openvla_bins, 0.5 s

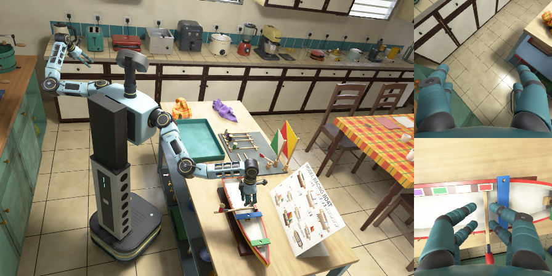R 208 321 1396, 1 83 56, 20 54 -81, 20, tips 19 -18 131, 19 18 131, -19 18 131, -19 -18 131. L -834 -525 1837, 12 29 95, 86 45 -24, 112, tips 19 66 131, 19 -66 131, -19 -66 131, -19 66 131. Base. Camera 1211, 16 -79 -60

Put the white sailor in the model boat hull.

148 106 140 112 186 88 46 128 128 128 128 128 128 128 128 128 128 128 128 128 128 128 128 128 128 255 128 128 128 128 128 128 128 128 128 128 128 128 128 128 128
